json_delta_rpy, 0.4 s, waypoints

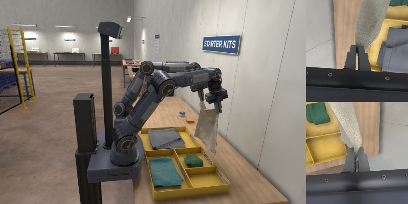R 599 -139 1227, 31 4 -95, 95 0 31, 5. L 599 102 1226, 31 -3 -95, -95 0 -31, 4. Base. Camera 59 -1085 1594, 16 94 -30, 99 -16 2

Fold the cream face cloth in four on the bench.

{"right": {"position": {"x": -0.3, "y": 2.7, "z": 0.6}, "rotation": {"roll": -0.1, "pitch": -0.1, "yaw": 0.0}, "grip": 0.06}, "left": {"position": {"x": 0.1, "y": 0.9, "z": 0.0}, "rotation": {"roll": -0.5, "pitch": -0.1, "yaw": -0.1}, "grip": 0.06}, "base": {"forward": -7.7, "left": 51.5, "turn_left": -0.1}}
